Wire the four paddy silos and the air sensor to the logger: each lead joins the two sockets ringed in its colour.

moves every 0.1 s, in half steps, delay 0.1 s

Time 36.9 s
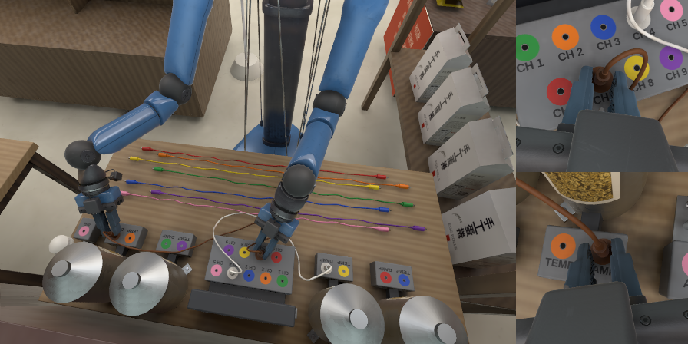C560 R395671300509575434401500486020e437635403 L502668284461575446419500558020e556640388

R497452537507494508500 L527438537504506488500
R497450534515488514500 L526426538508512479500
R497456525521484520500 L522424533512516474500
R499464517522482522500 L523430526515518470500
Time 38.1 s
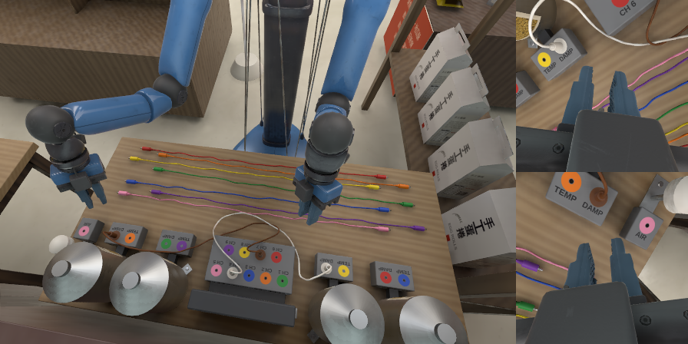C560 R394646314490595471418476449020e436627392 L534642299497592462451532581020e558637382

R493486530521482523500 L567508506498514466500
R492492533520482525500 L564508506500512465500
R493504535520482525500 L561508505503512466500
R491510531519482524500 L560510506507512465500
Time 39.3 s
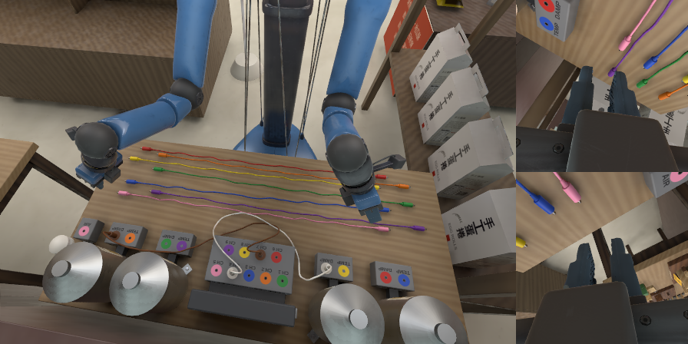C560 R389654332451587505458481411020e447635396 L575649302551582474501529596020e563640385

R497540511521482520500 L556544504529504478500
R498540508521482520500 L549554503524506478500
R500542507522482522500 L542566503518512475500
R498544508520482521500 L533572504512514474500
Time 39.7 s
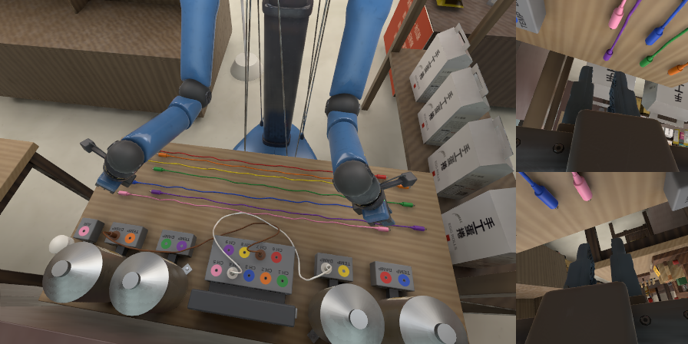C560 R389664334434575511475493403020e453639402 L588661303566575489509506599020e565640385

R497546511514488515500 L526564505507510481500
R499544510507494508500 L518546503502506492500
R499526505 L510524501501502497500
L503508501
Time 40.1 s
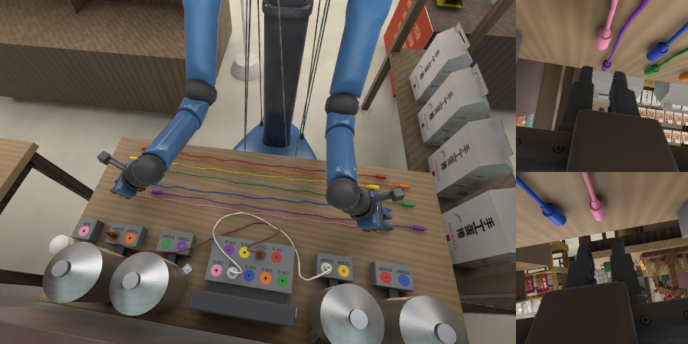C560 R389673336427567512484500401020e455641405 L594673303573567488516499599020e566642388

R500500500500500500500
hold
R500502500 L499502498
R499520498 L499518494498500501500
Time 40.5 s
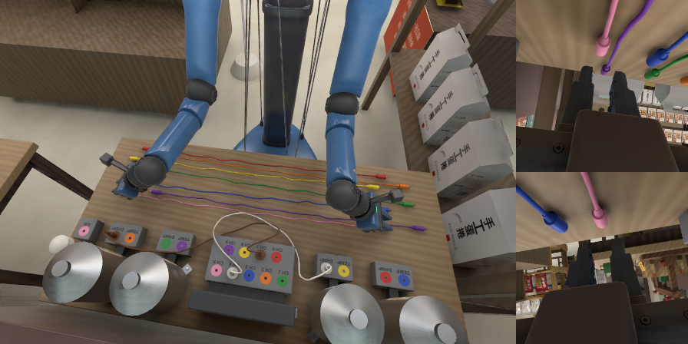C560 R389674336427567512484500401020e455641405 L594674303573567488516499599020e566642388

R499538494 L498536489
R500538496 L498538492
R501528497500498500500 L498528497
R500516500 L500514500
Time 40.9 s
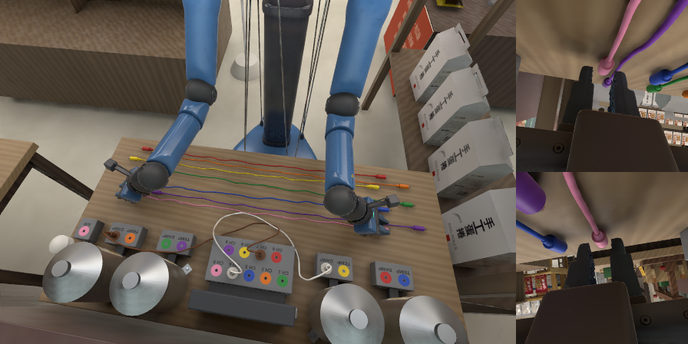C560 R388680335427567512484500401020e455641405 L593680302573567488516500599020e566641387

R501504502
hold
R500500500500500500480 L500504500500500500480
hold
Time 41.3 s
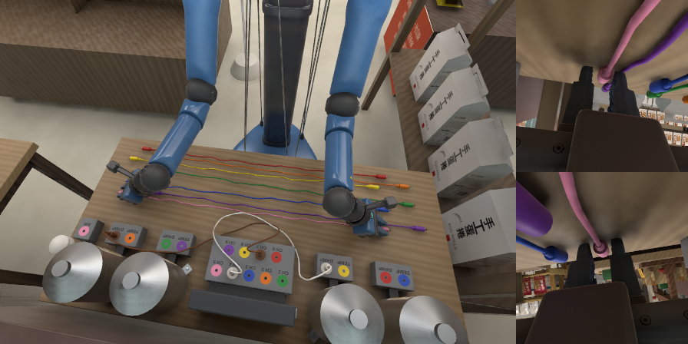C560 R388682335426567512484500401020e455641405 L593681302573567488516500599020e566641387

hold
hold
hold
hold
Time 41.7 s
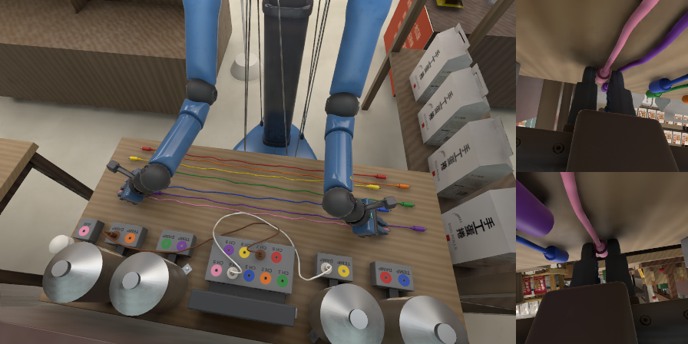C560 R388682336426567512485500401012e455641405 L593681302574567488516500599013e566641387

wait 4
R499500498
hold
hold
R499476494498502497500 L492474498498500504500
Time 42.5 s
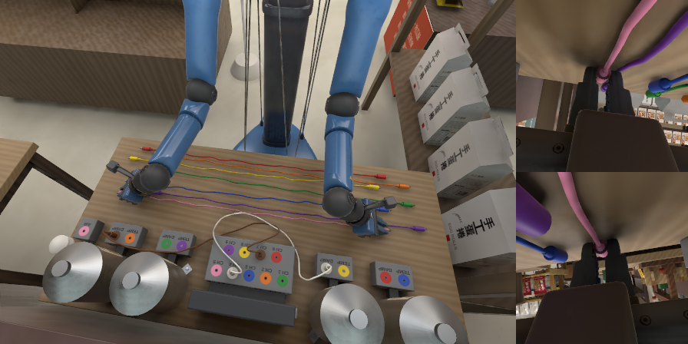C560 R388682335426567511484500401012e455641405 L593681302574566488516500599013e566641387

R495452489494506494500 L484442496495496508500
R494446487486512488500 L479418496493490516500
R495452491479518485500 L475406494490486522500
R496456493477518481500 L467406492487486524500
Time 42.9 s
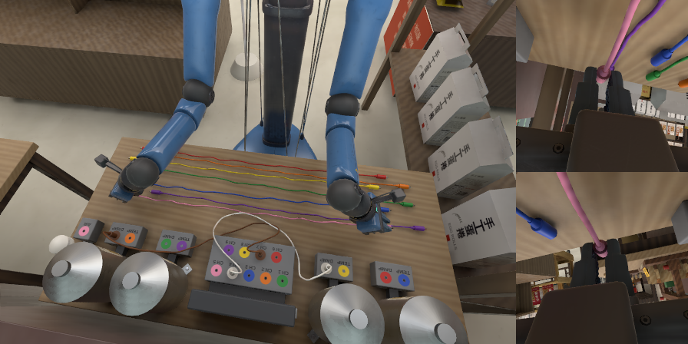C560 R387673333432572511478493403012e453640403 L589668301568573488511506599013e565640385

R495456491479518480500 L457412491484488524500
R495458491479520480500 L446428488478492522500
R494458490477520481500 L436444487472496519500
R494460490477518481500 L426462486472496519500
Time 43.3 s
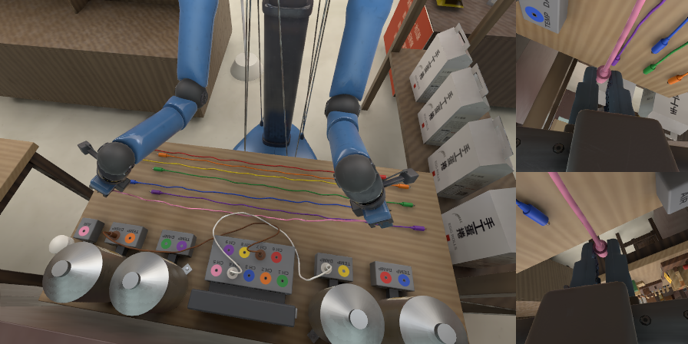C560 R386662331446584505460480411012e448636398 L577649298554582479501525597013e562637380

R494458490479518480500 L422474484475494524500
R493460488479520480500 L421482482480492529500
R492460484478520483500 L420490480484490531500
R490464480480518482500 L421494482488488531500
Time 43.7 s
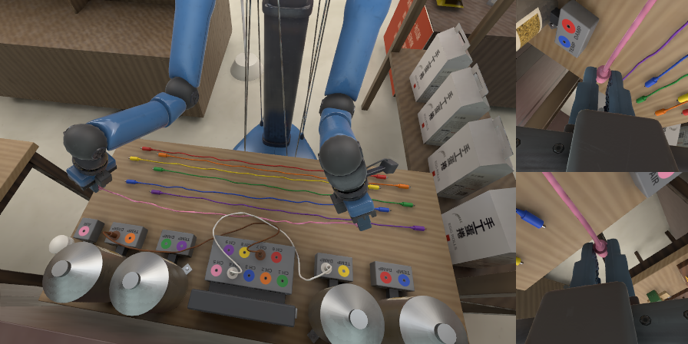C560 R385654329458591498446473420012e443633396 L562645295540586469490538592013e559635379

R489466478479518480500 L420494483492488533500
R488468477477520481500 L421492482496486533500
R486472473477520481500 L420494480501486532500
R485476472477518481500 L418494480505486532500
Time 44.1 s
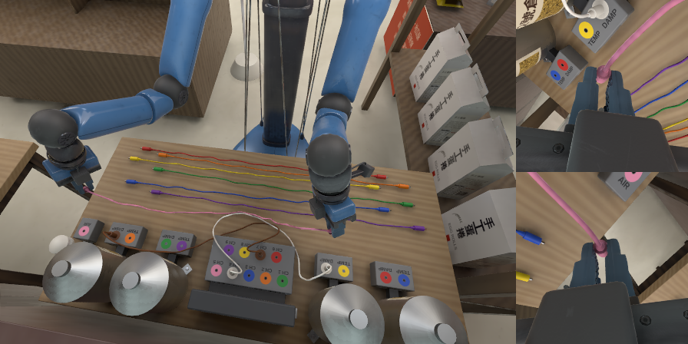C560 R382647323470595488431470434012e437628392 L544643291522592468471538588013e555631375

R486478469477518481500 L415492479507484531500
R485484467477520481500 L412492478506482529500
R484488465477518481500 L408494479501484529500
R482490466477518481500 L405494478495484531500
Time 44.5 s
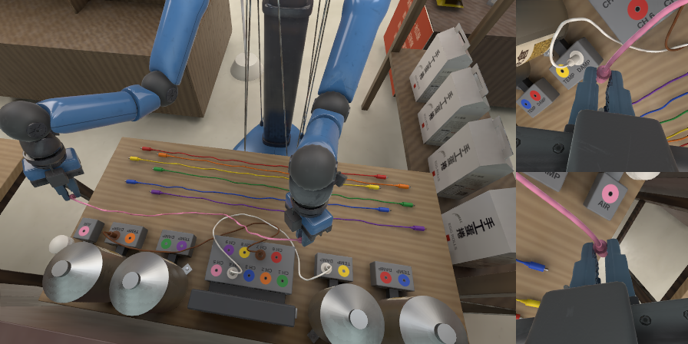C560 R378643315483595473417471453012e429622390 L522642285502596474451524584013e548622366

R485494467477518481500 L406492480490484530500
R485498467477520481500 L406492480485484530500
R485504467477520481500 L406494480485484530500
R484512470477518481500 L406496480485484530500
